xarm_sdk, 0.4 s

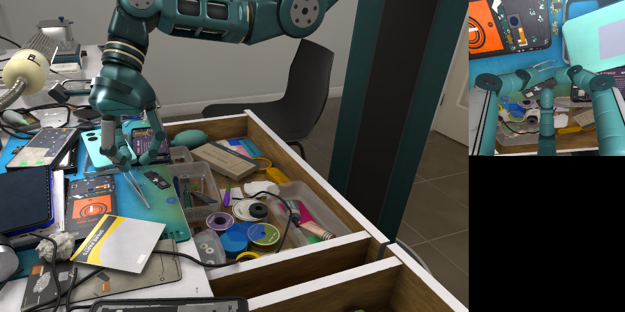R 492 -372 133, 0 0 -100, -99 -11 0, 24, tips 0 -20 152, 17 10 152, -17 10 152. Camera 886 5 425, -79 -37 -48, -43 90 1
arm.set_servo_cartesian([492.1, -372.3, 132.8, 179.8, -0.2, -83.5])
arm.set_gripper_position(135)
arm.move_thumb(0.0, -20.3, 152.2)
arm.move_index(17.4, 10.0, 152.1)
arm.move_middle(-17.2, 9.9, 151.9)

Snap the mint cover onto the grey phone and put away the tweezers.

arm.set_servo_cartesian([507.6, -341.1, 132.4, 179.5, 0.1, -69.4])
arm.set_gripper_position(142)
arm.move_thumb(0.0, -20.6, 152.3)
arm.move_index(17.8, 10.1, 151.9)
arm.move_middle(-17.9, 10.1, 152.0)
